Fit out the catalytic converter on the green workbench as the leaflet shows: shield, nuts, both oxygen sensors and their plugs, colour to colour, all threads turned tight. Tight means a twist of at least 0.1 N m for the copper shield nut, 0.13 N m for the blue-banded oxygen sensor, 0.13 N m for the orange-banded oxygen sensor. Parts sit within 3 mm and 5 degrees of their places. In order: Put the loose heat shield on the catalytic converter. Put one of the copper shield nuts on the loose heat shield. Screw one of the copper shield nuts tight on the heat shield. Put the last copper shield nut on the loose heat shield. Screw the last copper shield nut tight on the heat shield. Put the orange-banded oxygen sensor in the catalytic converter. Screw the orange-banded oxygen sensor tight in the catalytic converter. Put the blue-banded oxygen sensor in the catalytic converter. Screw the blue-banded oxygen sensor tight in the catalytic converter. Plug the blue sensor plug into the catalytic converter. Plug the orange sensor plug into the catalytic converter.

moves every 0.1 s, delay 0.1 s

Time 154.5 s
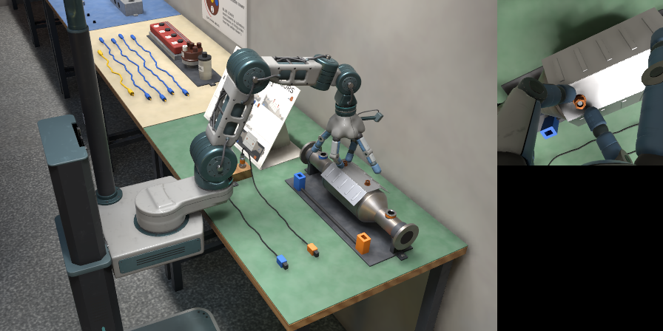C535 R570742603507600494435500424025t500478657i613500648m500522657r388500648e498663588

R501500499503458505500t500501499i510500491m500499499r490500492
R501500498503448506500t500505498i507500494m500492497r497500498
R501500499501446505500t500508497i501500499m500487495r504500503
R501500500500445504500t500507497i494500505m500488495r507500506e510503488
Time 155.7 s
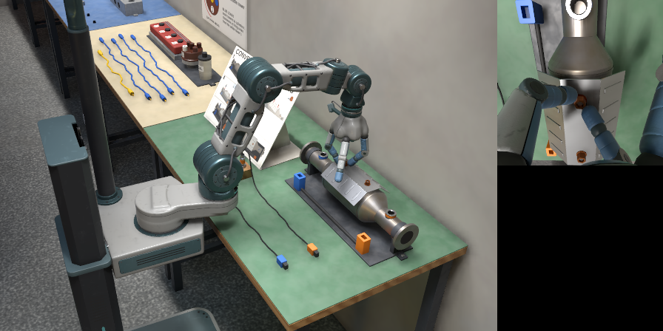C535 R571743603499600494599500489018t500481656i622500640m500518656r378500640e505665580

R499500500495446499500m500504502
R499500500498446499500
R499500499500450500500t500503501m500497501
R500501498501468501500
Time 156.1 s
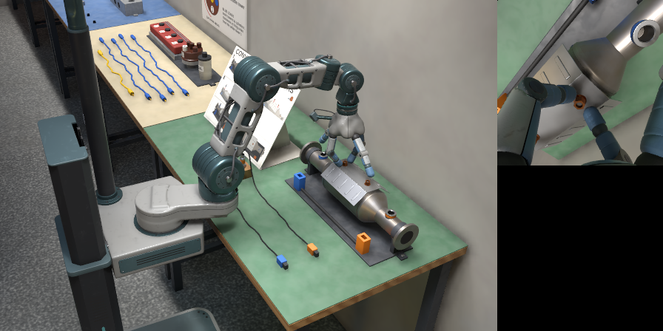C535 R571742603507599492579500562021t500480657i623500638m500520657r376500638e502664578

Rt500504500
R500501501t500504500m500495500
Rt500504500m500495500
Rt500504500m500498500
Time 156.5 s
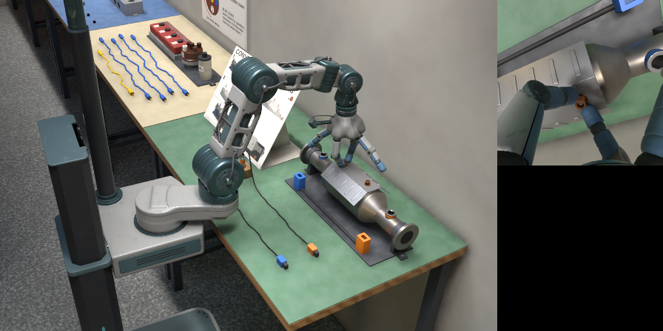C535 R571742603507600494565500576011t500485657i624500638m500515657r376500638e502663577

Rt500501499m500497498r501500501
Rt500504497i499500502m500492495r503500503
Rt500506496i496500504m500487493r506500505
Rt500507496i493500506m500488494r507500506
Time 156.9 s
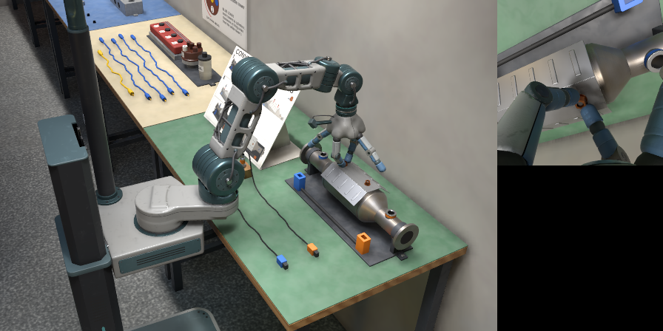C535 R571743603507600494566500575009t500486657i623500639m500514657r378500640e502663577

R500501500499504500500i493500506r507500505
R500501500499522499500i493500505r507500505
R500501501498542499500i493500505r507500505
R500501500500552500500i493500505r507500505
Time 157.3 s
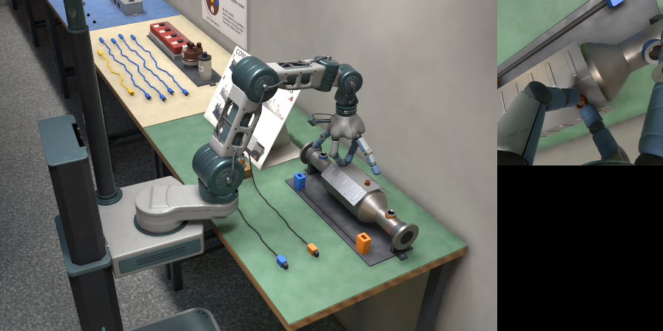C535 R571743603506599491585500553008t500486656i615500646m500514657r386500646e503664580

R501501500502554501500i493500505r507500505
R500501499505554501500i493500505r507500504
R500500499506555500500i493500504r507500504
R500500499506555499500i493500504r508500504e499498491
